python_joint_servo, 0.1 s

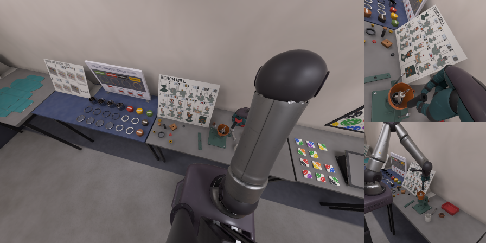R joints -10 30 -41 118 -106 -62 49, 445 -39 1100, 1 5 -100, 60 80 4, 4, tips 15 34 124, 16 62 126, 7 44 68, -10 41 60, -21 41 54. Torso joints 845. Base. Camera 8 172 1716, 50 14 -85, 26 -97 0
arm.servo_j([-0.177, 0.531, -0.719, 2.063, -1.845, -1.083, 0.850])
arm.gripper.move(0.004)
arm.move_thumb(0.015, 0.034, 0.124)
arm.move_index(0.016, 0.062, 0.126)
arm.move_middle(0.007, 0.044, 0.068)
arm.move_ring(-0.010, 0.041, 0.060)
arm.move_little(-0.021, 0.041, 0.054)
torso.move(0.845)
base.move(0.000, 0.000, 0.000)

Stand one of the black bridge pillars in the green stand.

arm.servo_j([-0.103, 0.623, -0.695, 2.024, -1.791, -1.110, 0.786])
arm.gripper.move(0.000)
arm.move_thumb(0.017, 0.040, 0.123)
arm.move_index(0.016, 0.056, 0.124)
arm.move_middle(0.006, 0.044, 0.067)
arm.move_ring(-0.010, 0.041, 0.059)
